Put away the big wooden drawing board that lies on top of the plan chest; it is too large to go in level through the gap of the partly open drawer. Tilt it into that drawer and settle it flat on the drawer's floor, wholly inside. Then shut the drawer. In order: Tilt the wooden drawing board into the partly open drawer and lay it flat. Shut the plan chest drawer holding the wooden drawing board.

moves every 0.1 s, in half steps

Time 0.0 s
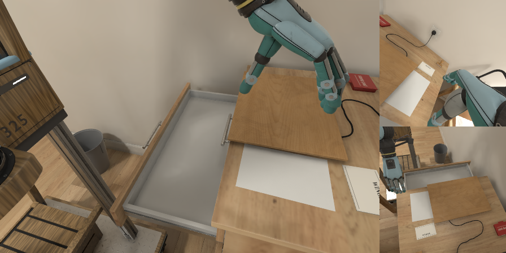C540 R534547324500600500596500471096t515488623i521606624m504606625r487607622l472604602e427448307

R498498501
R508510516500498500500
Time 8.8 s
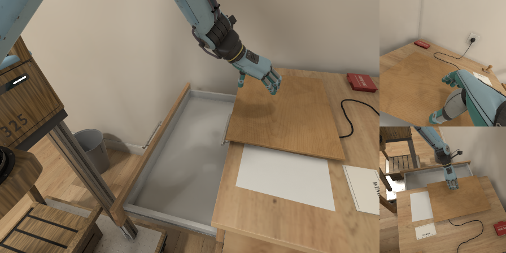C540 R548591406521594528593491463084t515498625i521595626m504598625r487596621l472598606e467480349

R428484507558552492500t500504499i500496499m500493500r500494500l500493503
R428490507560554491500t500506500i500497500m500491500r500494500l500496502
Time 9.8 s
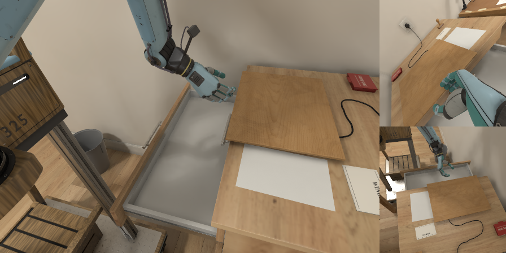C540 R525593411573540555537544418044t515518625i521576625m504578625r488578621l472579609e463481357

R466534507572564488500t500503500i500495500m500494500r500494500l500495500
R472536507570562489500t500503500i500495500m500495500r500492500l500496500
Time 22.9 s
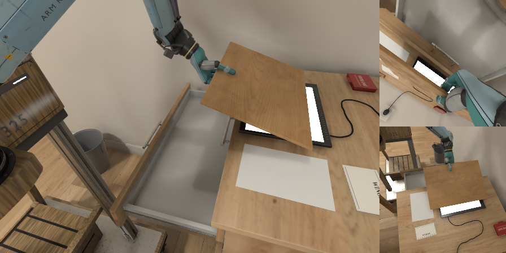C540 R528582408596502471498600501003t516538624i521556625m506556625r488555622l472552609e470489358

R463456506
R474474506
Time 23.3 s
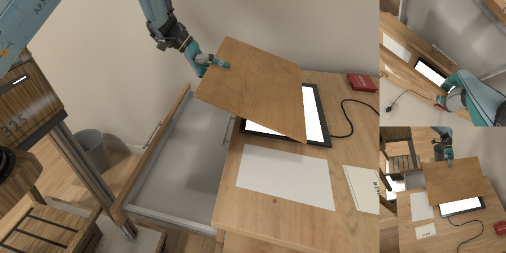C540 R524579409596502471498600501003t516538624i521556625m506556625r488555622l472552609e467486358

R497494499499500494500m499487494r500495498l501500500
hold
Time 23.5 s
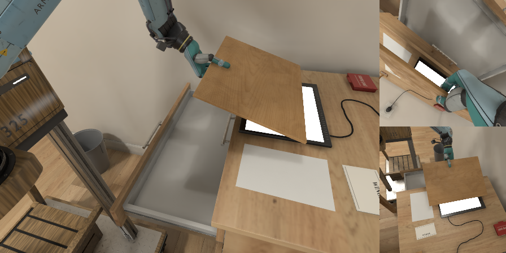C540 R524579409596501471499600501003t516538624i521556625m505556625r488555621l473552609e467486358

hold
R487496500l500498499
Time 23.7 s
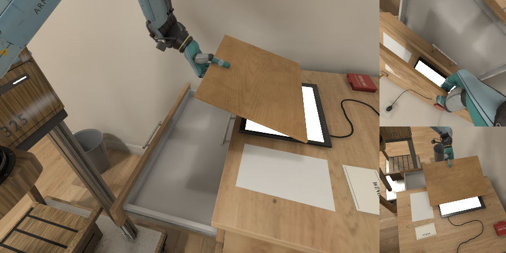C540 R524579409596501471499600501003t516538624i521556625m505556625r487555621l473552609e467486358

R473496499
R448494502498498496500
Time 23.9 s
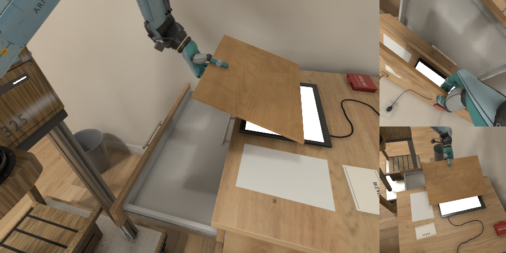C540 R522579409596501471499600501003t516538624i521556625m505556625r487555621l473551609e467485358

R425492505
R400492508499498498500
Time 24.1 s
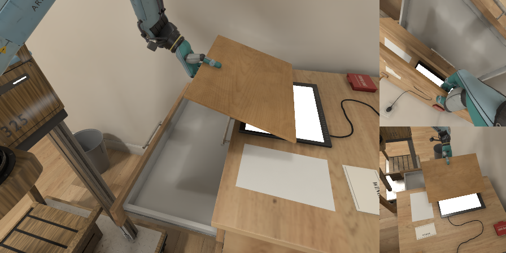C540 R516578410596502472498600500003t516538624i521556625m505556625r487555621l473551609e465484359

R383492509499498498500
R372492510500498500500
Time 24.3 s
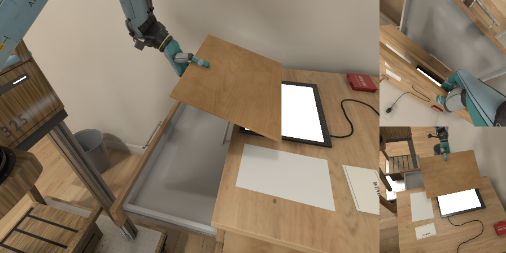C540 R506578411596503472497600500003t516538624i521556625m505556625r487555621l473550608e462483361

R367492510500498500500
R369492509501500502500
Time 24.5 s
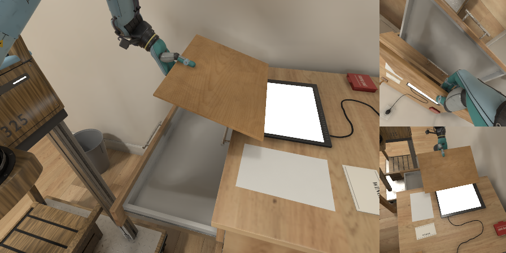C540 R495578412596504473496600500003t516538624i521556625m505556625r487554621l473550608e458481362

R369494509501500502500
R377506507502500504500i499477489r501496499l501500500
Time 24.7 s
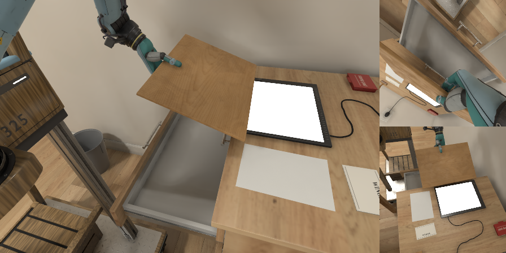C540 R484578412596506473494600501003t516538624i521556625m505556625r487555621l473550608e455480364

R385520504501500506500
R402544498502500508500
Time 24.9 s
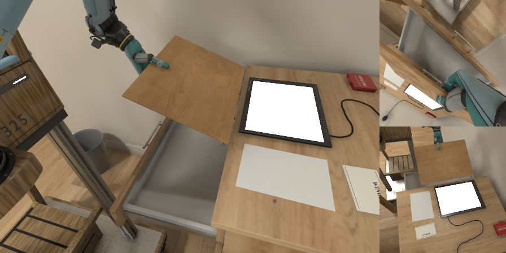C540 R475580413596509473491600501003t516538624i520556625m504556625r488554622l473551609e452480367

R416564496502500510500
R442584494504500509500
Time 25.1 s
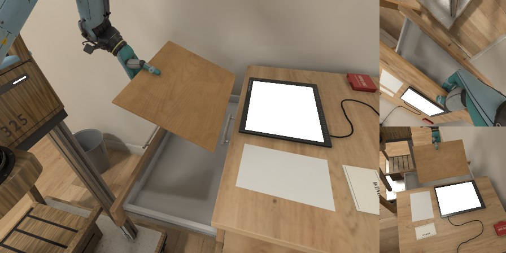C540 R468586413596513473487599502003t516538624i520556625m504556625r488554622l474551609e451482370

R462594494504500509500
R483600492503500507500
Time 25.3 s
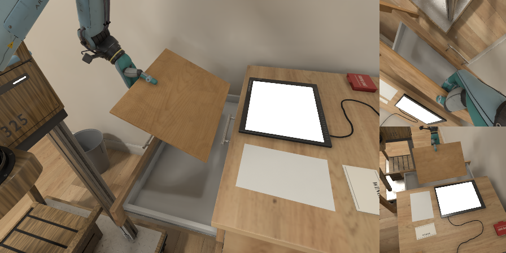C540 R465595412595517474483599503003t516538624i520556625m504556625r488554622l474551609e453486373

R500602491
R517598490
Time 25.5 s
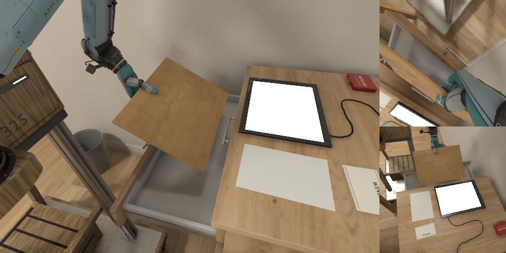C540 R466604412595519474481598504003t516538624i520556625m504556625r488554622l474551609e455491377

R533592486
R548582484
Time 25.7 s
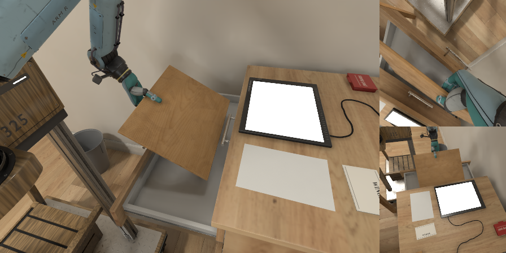C540 R469612411595519474481598504003t516538624i520556625m504556625r488554622l474551609e457497379

R559572481499500494500
R567562477498500492500
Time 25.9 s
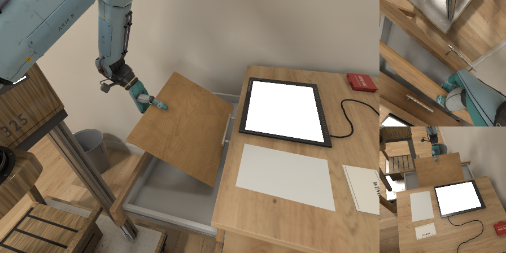C540 R474618409595519473482598504003t516538624i520556625m504556625r488554622l474551609e460502380

R571552477
R573544477500500491500
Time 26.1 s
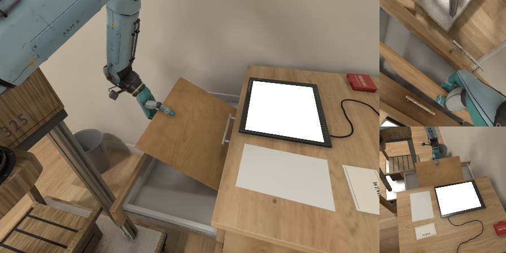C540 R480622407595517473483598503003t516538624i520556625m504556625r488554622l474551609e463505380

R575536476500500491500
R570534476
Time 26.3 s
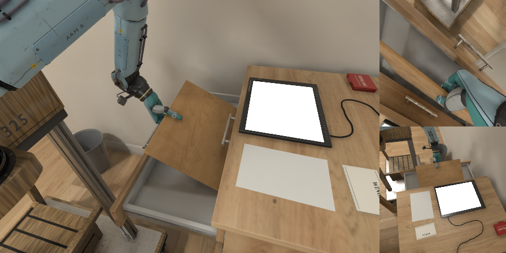C540 R486626405595516473484599503003t516538624i520556625m504556625r488554622l474551609e466508379

R567530477500500496500
R561532480501500502500
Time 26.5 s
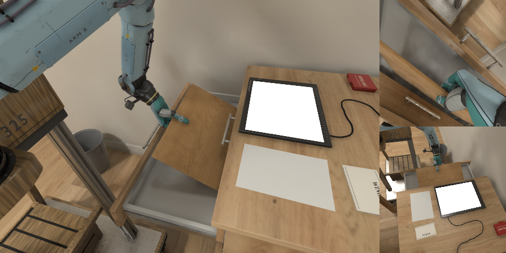C540 R492629404595516473484599503003t515538624i520556625m504556625r488555622l474551609e469510378

R558534482503498507500t505539478m500488495l499500500
R551538482505500511500
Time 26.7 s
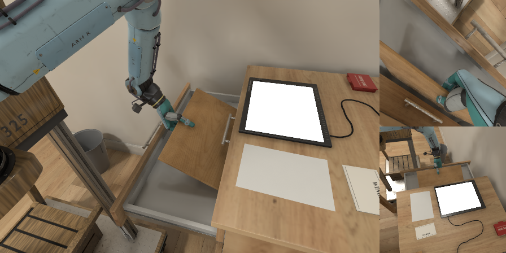C540 R497632402595519473481598504002t515538624i520555625m504556625r488555622l473552609e472512376

R548540484507500514500
R541538487507500514500m501490495l501498499
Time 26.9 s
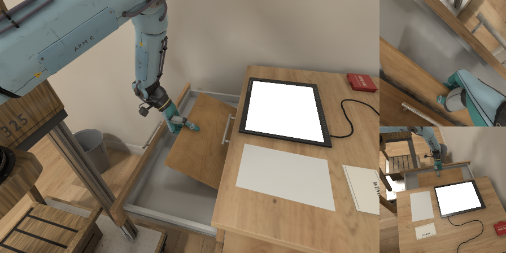C540 R501636401593524473477597505002t515538624i520555625m503555625r488555622l472553609e475514373

R536532487507500514500
R527524492507500510500
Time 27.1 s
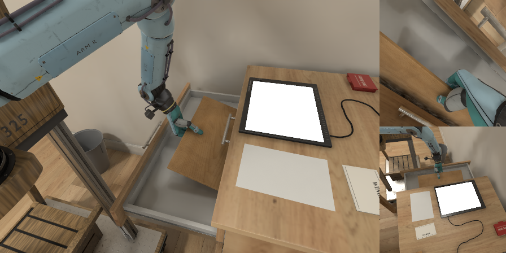C540 R504639400592528474473596506002t515539624i520555625m503556625r488555622l472554610e478515371

R519516493506500508500t506538478r500494498l503495498
hold
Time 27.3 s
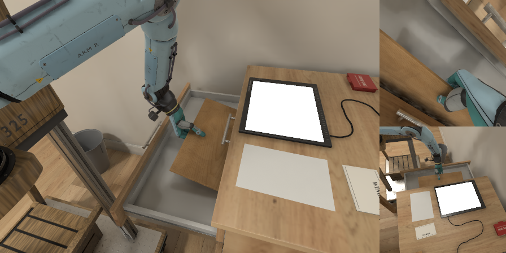C540 R505641400592530474471595507002t515539623i520555625m504556625r487556623l472555610e480516369

hold
R499498498
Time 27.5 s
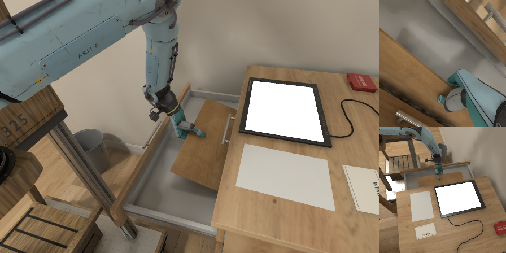C540 R505641400592530474471595507002t515539623i520555625m503556625r487556623l473555610e480516369

R499498498504500503500
hold
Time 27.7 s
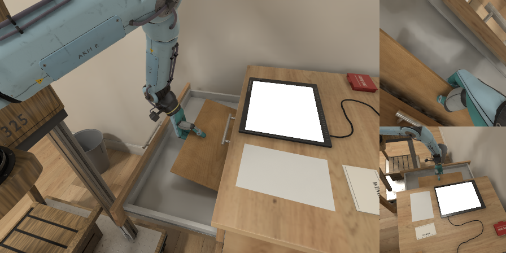C540 R505641399591531474470595507002t515539623i520555625m503556625r487556623l473555610e480516368

R500496500505500502500
hold
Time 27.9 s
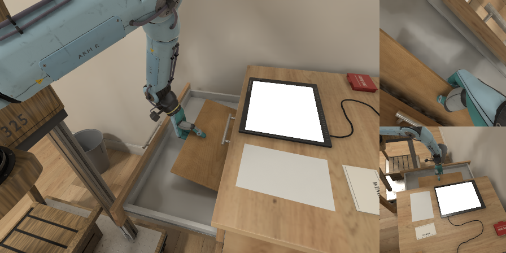C540 R506641399591531474470595508002t515539623i520555625m503556626r487556623l473555610e480516368

Rt505537479r501493497
R497496499505500502500
hold
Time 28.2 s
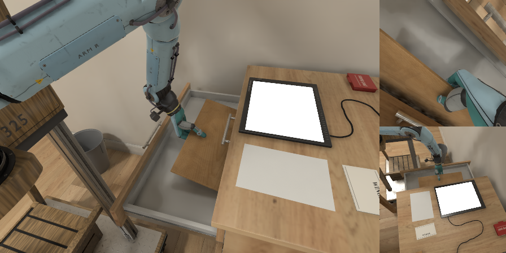C540 R506641399591532474469595508002t514539623i520555625m503556626r487556623l473556610e481516368

hold
hold
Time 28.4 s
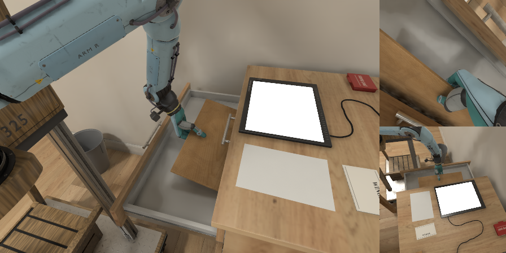C540 R506641399591532474469595509002t514539623i520555625m503556626r487556623l472556610e481516367

hold
R498500501502500504500t504529486i500483492m501492496r501494498l502495498
R500504500502500510500t501510497i500494498m500497499r500498499l501498499
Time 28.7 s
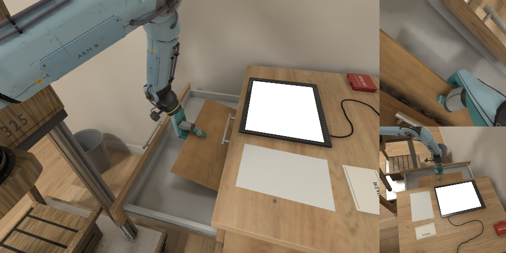C540 R505641399591533474468594508002t514539623i519556625m504556626r487556623l472556610e481516367

R500508500506500517500t500499500i500501500m500501500r500501500l500501500
R502510499508500523500i501500500
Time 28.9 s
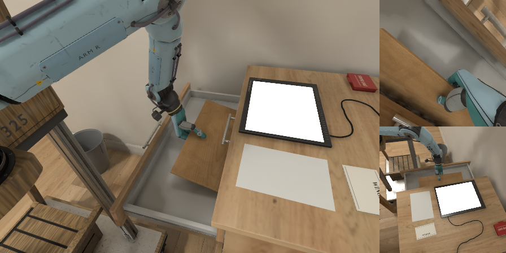C540 R505643400589538475463592509005t514538624i519557626m503557626r486557623l472558610e482516366

R501512497510500526500
R500512500511500528500i500499499
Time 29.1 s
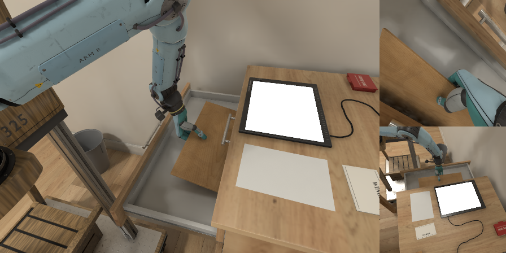C540 R505644399586545476456589511006t514536624i520557626m503557626r486557623l472559610e484516363

R497514499511500532500t500499499i500501499m500502499r500502499l501501499
R496514500512500534500t500499500i499503500
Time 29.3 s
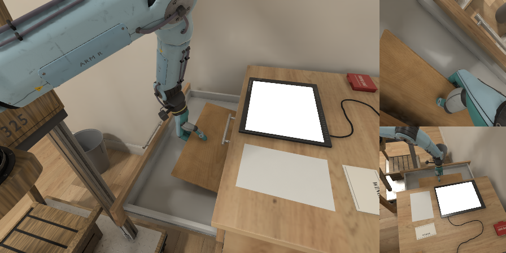C540 R505646400581553477449585514010t514533624i520558625m504558625r487558622l473560610e486516359

R494516501513500536500t501497499i500507500m500506500r500507500l500505499
R492514502513500536500m500503500r501505500l500504499
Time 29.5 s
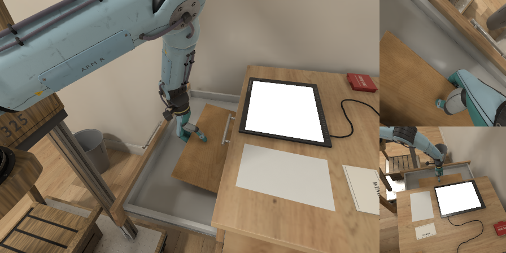C540 R505648400576561478441579516017t514529624i519562625m503561625r487562622l473564610e489517355

R486510504512500534500t502497499i501508499m500505500r501506500l500507499
R478506506510500531500t502500500i501506500r501503499
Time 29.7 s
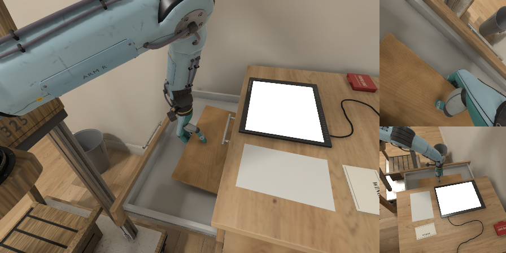C540 R503649400570569480433572518022t515528624i520566625m503563625r487565622l472569609e492519350

R473502508509500524500t501497500i502507500m500506500r500505499l501506499
R471500509507500519500i501502500
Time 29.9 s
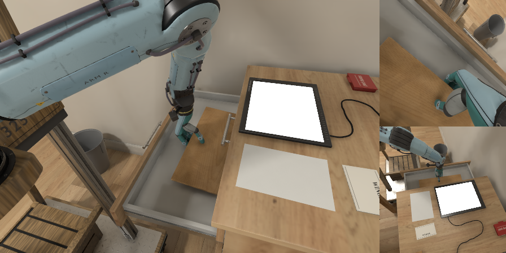C540 R501650401565574482429567519026t516527624i521570625m503566625r487567621l473574609e494521347

R469500508504500514500i500501500m501504500r500504500l501503500
R469498508504500509500t500498500m501503500
